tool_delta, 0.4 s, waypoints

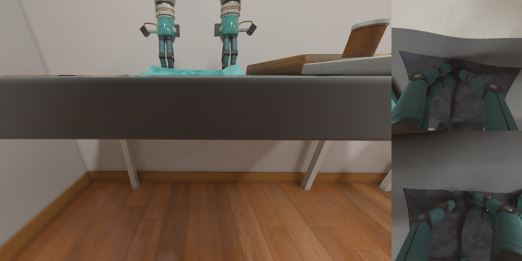R 106 -16 509, 0 100 0, -2 0 -100, 31, tips 0 -12 146, 12 38 147, -12 36 146. L -93 -16 517, 1 100 0, 2 0 100, 9, tips 0 12 145, 12 -16 146, -12 -12 146. Base. Head 0 23. Camera 1, 0 39 92, 100 0 0

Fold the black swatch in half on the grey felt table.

R500500501500500499491t500509500i500499500m500500500 L500500502500500500491t500494501i500506501m500507501 B500500500
